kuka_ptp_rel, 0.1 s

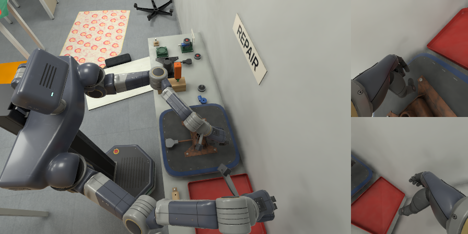R joints 26 102 -32 32 52 -92 -14, 682 -325 375, 0 0 -100, 98 21 0, 88, tips 15 -4 124, 21 99 126, 4 99 125, -12 99 122, -28 99 105. L joints 6 85 -87 61 51 -63 55, 665 -32 125, 9 -2 -100, -99 14 -9, 10, tips 17 -29 106, 18 -65 108, 6 -44 75, -10 -40 66, -21 -39 60. Torso joints 503. Base. Camera 460 -374 1039, 0 49 -87, 100 -3 -2

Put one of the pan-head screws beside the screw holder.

R: GRIP(87.9)
L: PTP_REL {A1 -0.16, A2 -1.20, A3 -0.22, A4 -0.71, A5 -0.50, A6 1.60, A7 -1.02}
L: GRIP(10.5)
